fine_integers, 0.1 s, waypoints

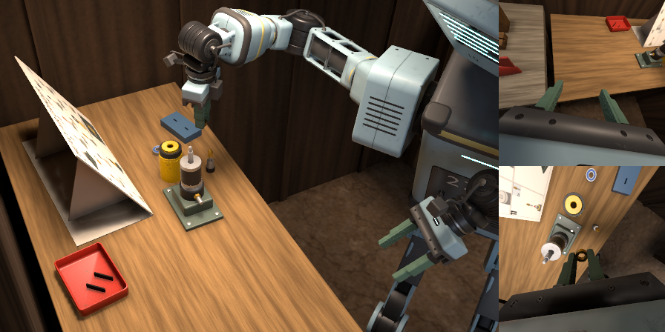R 172 -650 213, -1 0 -100, -99 -17 1, 21. L 343 -127 226, 45 -55 -70, -78 -63 -1, 68. Base. Camera 1080 -54 1078, -65 -34 -68, -49 87 4
17198,-65027,21295,24024,-20198,-116,2081,34306,-12651,22616,23682,-11411,10003,6810,0,0,0

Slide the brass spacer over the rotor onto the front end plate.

24385,-63473,22734,25210,-18692,24,10,34302,-12674,22576,23677,-11411,10000,6810,-33,18,-5
